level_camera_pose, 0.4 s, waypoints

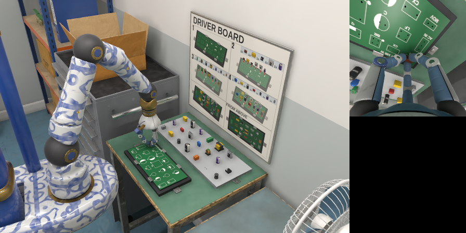R -108 851 1100, 0 100 0, -53 0 85, 8, tips 0 -13 146, 10 5 146, -11 5 147. Base. Camera 879, 0 55 84, 100 1 0
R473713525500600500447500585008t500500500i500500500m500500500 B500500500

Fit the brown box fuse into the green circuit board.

R473713525500600500447500585007
